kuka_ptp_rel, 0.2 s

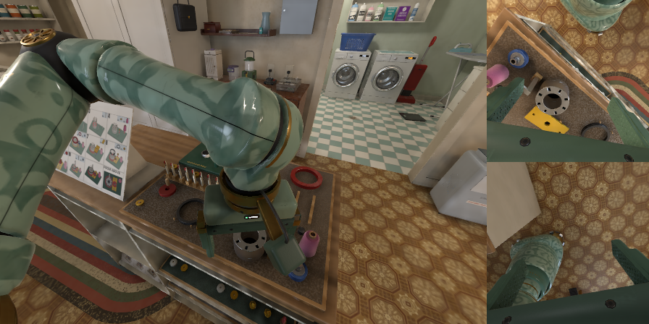R joints 145 76 -109 119 158 -132 93, 402 -364 232, -1 0 -100, 0 -100 0, 110. L joints 128 32 -94 132 142 -99 -20, 344 93 180, 0 1 -100, -50 86 0, 110. Torso joints 222. Base. Camera 198 35 469, 73 33 -60, 41 -91 0

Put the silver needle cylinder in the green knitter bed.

R: PTP_REL {A1 -0.18, A2 -0.03, A3 0.00, A4 -0.20, A5 -0.17, A6 0.10, A7 -0.25}
L: PTP_REL {A1 -0.08, A2 -0.12, A3 -0.05, A4 -0.22, A5 -0.02, A6 -0.04, A7 -0.09}
SET_base({forward 20.2, left 7.8, turn_left 0.02})
